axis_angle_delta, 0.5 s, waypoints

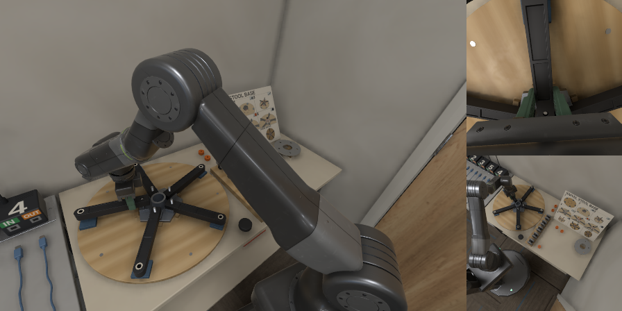R 566 370 53, 0 0 -100, 100 -8 0, 29. Base. Camera 14 311 641, 69 -39 -61, -43 -90 9

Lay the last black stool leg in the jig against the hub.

position: 0.0 0.1 -1.2; rotation: 0.99 -0.14 0.00 0.1; gripper: 1.5
base: 0.0 0.0 0.0
